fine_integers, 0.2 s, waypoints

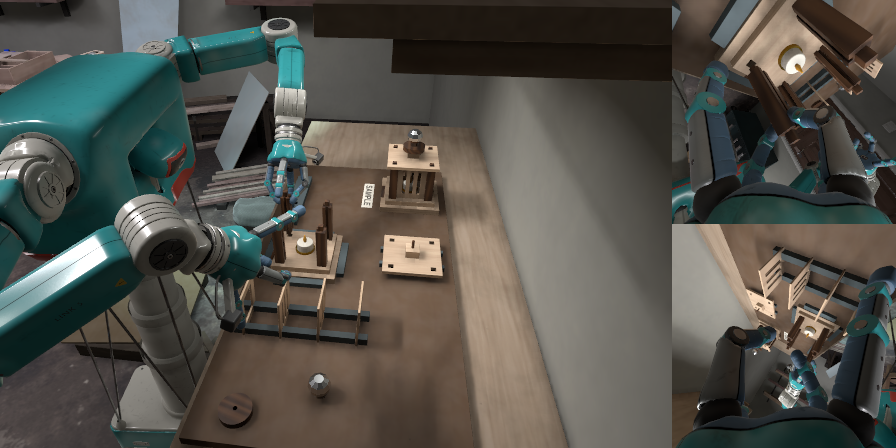R 407 -336 228, 46 54 -70, -76 65 0, 28, tips 0 -21 123, 94 0 110, 0 20 123, -94 0 110. L 378 -20 145, -2 -67 -75, 100 -4 1, 14, tips 0 14 122, 76 0 121, 0 -13 122, -75 0 122. Camera 519 -827 671, -3 81 -59, 100 3 -1
40680,-33577,22753,-9955,21752,4147,2774,0,-2073,12313,9444,0,11017,0,2041,12319,-9444,0,11017,37795,-1987,14514,18412,17565,-6972,1351,0,1395,12225,7594,0,12144,0,-1296,12222,-7531,0,12151

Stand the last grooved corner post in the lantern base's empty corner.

40666,-33575,22741,-9955,21752,4149,2805,0,-2170,12309,9630,0,10834,0,2074,12331,-9630,0,10834,37933,-1696,14185,18237,17710,-6911,0,0,221,11527,7604,0,12137,0,474,11210,-7495,0,12167
